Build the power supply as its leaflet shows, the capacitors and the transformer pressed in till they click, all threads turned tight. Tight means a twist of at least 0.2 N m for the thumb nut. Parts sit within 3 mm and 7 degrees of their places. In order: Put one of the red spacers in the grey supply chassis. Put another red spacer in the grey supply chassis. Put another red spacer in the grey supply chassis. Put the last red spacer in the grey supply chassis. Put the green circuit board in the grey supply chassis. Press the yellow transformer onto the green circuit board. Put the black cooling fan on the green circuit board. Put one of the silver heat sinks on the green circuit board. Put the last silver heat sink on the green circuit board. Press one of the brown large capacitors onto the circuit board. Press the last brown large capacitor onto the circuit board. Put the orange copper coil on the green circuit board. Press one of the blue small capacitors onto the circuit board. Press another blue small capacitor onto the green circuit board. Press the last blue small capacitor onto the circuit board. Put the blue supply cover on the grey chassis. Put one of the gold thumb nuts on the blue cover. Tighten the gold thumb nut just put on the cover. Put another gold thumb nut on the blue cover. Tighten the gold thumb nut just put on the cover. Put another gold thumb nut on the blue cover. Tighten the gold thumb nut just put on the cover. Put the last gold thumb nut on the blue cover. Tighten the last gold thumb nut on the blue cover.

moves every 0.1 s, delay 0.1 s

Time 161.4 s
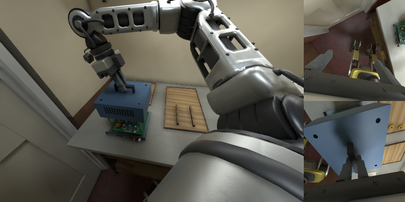C541 R472558331534594495516500599014e526503334 L422523239500600500574500567110e401485173 E458542

hold
R500504499
R501510498
R501514499
R500516500
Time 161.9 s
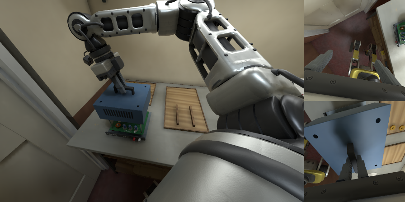C541 R472560330534594495516500599014e526504335 L422523239500600500574500567110e401485173 E458542

R500519500
R500522499
R500525499
R500526500
R500523500
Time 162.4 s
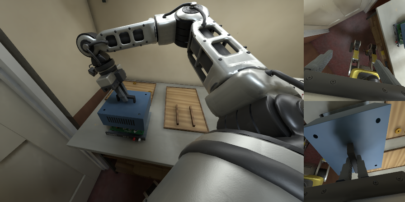C541 R472572330534594495516500599014e525509336 L422523239500600500574500567110e401485173 E458542

R500519500e497505501
R500513500
R499507500
hold
R500500500
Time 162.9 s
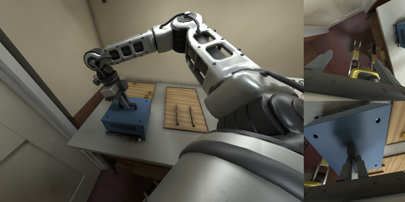C541 R472582330534594495516500599014e524512337 L422523239500600500574500567110e401485173 E458542

hold
hold
R500500500
R500502499
R500504499
R500505500
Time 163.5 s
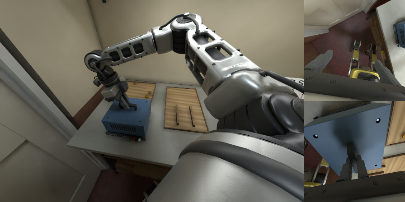C541 R472583330534594495516500599014e524513337 L422523239500600500574500567110e401485173 E458542

R500505500
R500504500
R500504500
R500505500
R500505500
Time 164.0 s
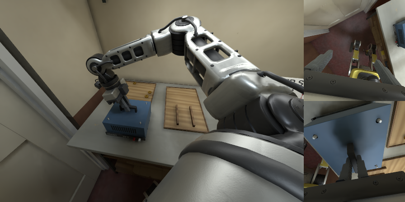C541 R472586330534594495516500599014e523514338 L422523239500600500574500567110e401485173 E458542

R500503500
hold
hold
R500499500
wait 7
R500500500500500500512
hold
hold
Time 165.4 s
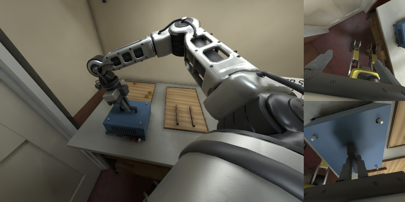C541 R472587330534594495516500599014e523515338 L422523239500600500574500567110e401485173 E458542

R500498500
R500495500500500500506
R497484506501501502500
R493473515501503506500
R485476534502507512500
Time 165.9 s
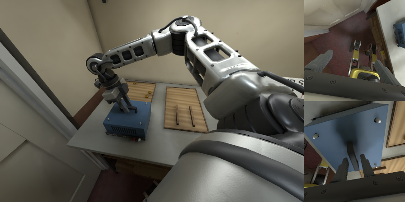C541 R472584331533594495517499599032e524514338 L422523239500600500574500567110e401485173 E458542

R476490554504511518500
R471504566506513522500
R470512569508513523500
R471517569509513523500e499515503
R471522569510513522500
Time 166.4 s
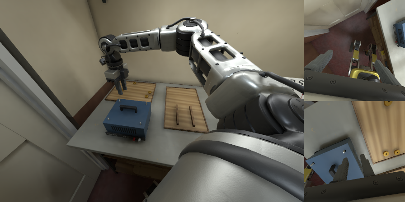C541 R459580359500600500535500594032e528517339 L422523239500600500574500567110e401485173 E458542

R471524568511513521500
R472524568512512520500
R477528558511510517500
R483533543509508513500
R489531525506505508500
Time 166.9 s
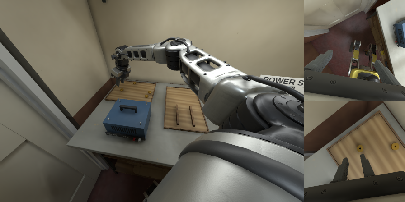C541 R446592394467592521555500584032e520529339 L422523239500600500574500567110e401485173 E458542

R494523510
R497513501
R499506499
hold
hold
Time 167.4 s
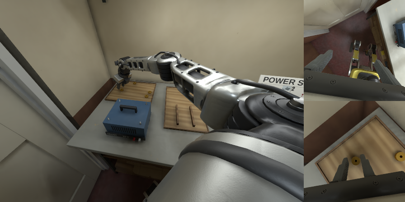C541 R443602400462588527558500581032e515537337 L422523239500600500574500567110e401485173 E458542

R501508500
R502515500
R501515499
R500509499
R500504500
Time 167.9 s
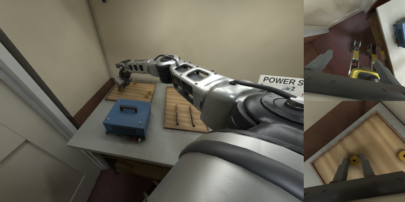C541 R443606400462589527559500581032e515540337 L422523239500600500574500567110e401485173 E458542

R500502500
hold
R499500500500500500468
R500500500
hold
